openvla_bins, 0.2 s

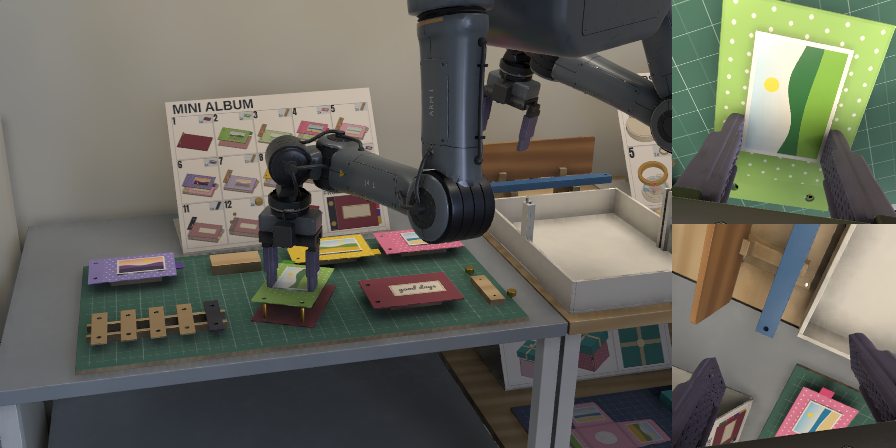R 332 -179 1799, -12 87 48, 70 42 -58, 94. L -73 93 1499, 1 93 38, 97 8 -23, 59. Base. Camera 702, -1 -93 -37

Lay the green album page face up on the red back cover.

128 128 128 128 128 128 255 128 129 128 128 127 128 144 128 128 128
